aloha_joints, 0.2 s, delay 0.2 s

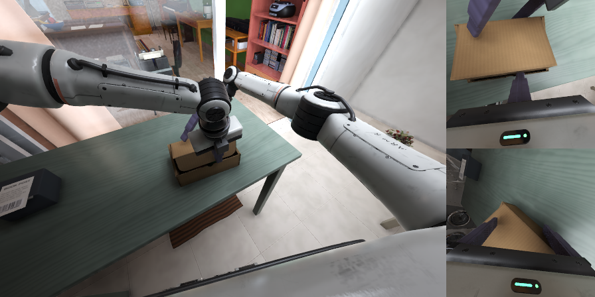R joints 81 8 -84 31 122 -82 -17, 587 -1 881, -20 61 -77, 52 -60 -61, 128. L joints 107 2 -109 93 93 -67 103, 451 -64 900, 22 -7 -97, 21 -97 11, 0. Torso joints 333. Base. Head -12 49. Camera 147 -16 1299, 65 -14 -75, -21 -98 0
[1.872, 0.042, -1.910, 1.628, 1.630, -1.166, 1.795, 0.00, 1.414, 0.132, -1.473, 0.550, 2.127, -1.432, -0.295, 1.00, 0.333, 0.000, 0.000, 0.000, -0.209, 0.849]

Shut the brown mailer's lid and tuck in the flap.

[2.020, -0.023, -1.955, 1.777, 1.461, -1.188, 2.035, 0.00, 1.414, 0.130, -1.473, 0.544, 2.129, -1.438, -0.293, 1.00, 0.332, 0.000, 0.000, 0.000, -0.211, 0.849]
